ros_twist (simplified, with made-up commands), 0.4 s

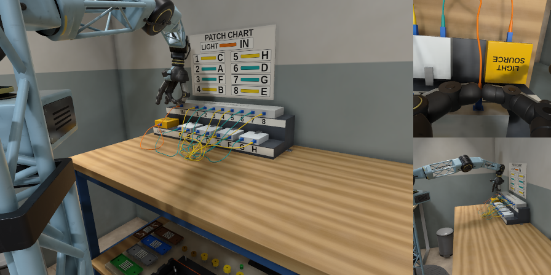R 896 -379 164, -2 12 -99, 76 65 6, 0, tips 0 -14 158, 30 96 176, 0 9 161, -30 96 176. Base. Camera -366 -271 347, 94 -19 -28, -21 -98 -4

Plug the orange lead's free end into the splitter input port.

twist: {linear: {x: -0.083, y: 0.105, z: 0.129}, angular: {x: -0.17, y: -0.05, z: 0.02}}
gripper: {position: 0.024}
thumb: {thumb_x: 0.000, thumb_y: -0.034, thumb_z: 0.001}
index: {index_x: 0.000, index_y: 0.053, index_z: -0.032}
middle: {middle_x: 0.000, middle_y: 0.035, middle_z: -0.002}
ring: {ring_x: 0.000, ring_y: 0.056, ring_z: -0.037}
cmd_vel: {linear: {x: 0.000, y: 0.000}, angular: {z: 0.002}}
